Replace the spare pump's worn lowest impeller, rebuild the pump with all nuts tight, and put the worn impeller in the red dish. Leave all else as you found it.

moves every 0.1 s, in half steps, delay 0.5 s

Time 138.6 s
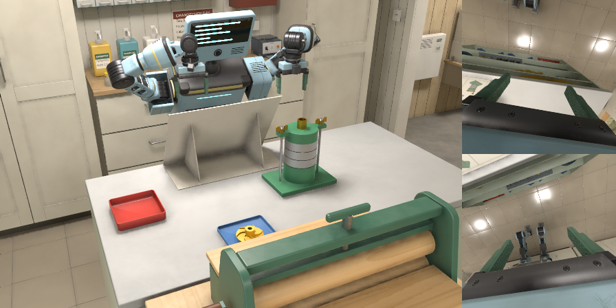C527 R458650685500600500406500467110e388624683 L565652705500600501594499534110e589612776

hold
R500496500 L500496500
R499488502e511510485 L500488500e493482506
R499476502e516512479 L499476502e488464508
R500468500e514498484 L499466502e487454509
R499460502e509478495 L499458502e486452507
R499450502e505462504 L500450500498500499500e486450507
R500448500498500499500e503456508 L500448500e487450505
R500454500e501456507 L500454500e489452504
R500458500e501456507 L500458500e490454502
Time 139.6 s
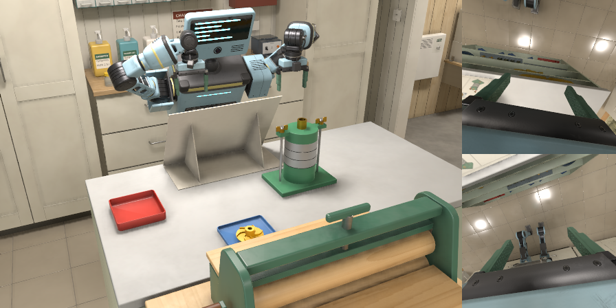C527 R458646685500600500406500467110e390625681 L565649705500600501594499534110e588608777

R501456498e501456507 L500456500e490454502
R500460500e499458506 L500460500e492456503
R500460500e499458506 L500460500e492456503
R500458500e499456508 L500456500e492456503
R500456500e501456507 L500454500e492456503
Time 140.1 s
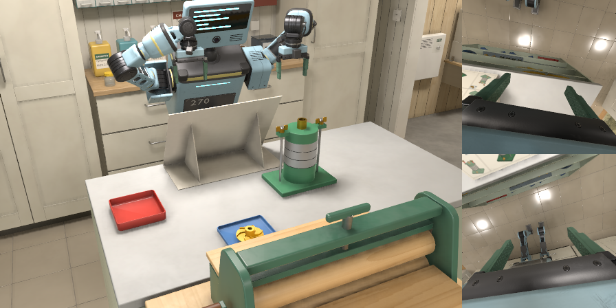C527 R458632685500600499406500467110e391616681 L564635705501600500594499534110e584595778

R499460502e499460506 L500460500e494456504
R500456500e501456507 L500456500e491454505
R500456500e501456507 L500456500e491454505
R500458500e501458507 L499458502e494454504
R500456500e500456509 L500456500e491452505
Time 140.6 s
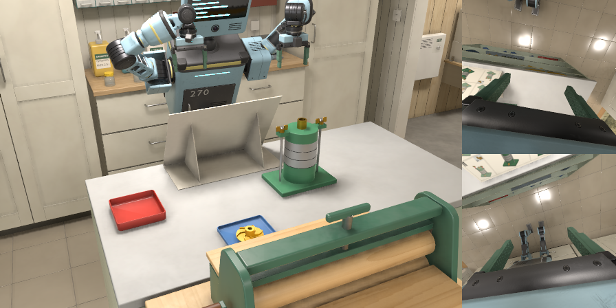C527 R458621685500600499406500467110e391604683 L564623705501600500594499534110e582582779

R502458501e500456509 L500458500e491454505
R500460500e500460509 L500462500e492456503
R500464500e499462508 L500466500e494458504
R500468500e499464508 L501470498e497460501
R501478498e496466509 L502478496e501464498
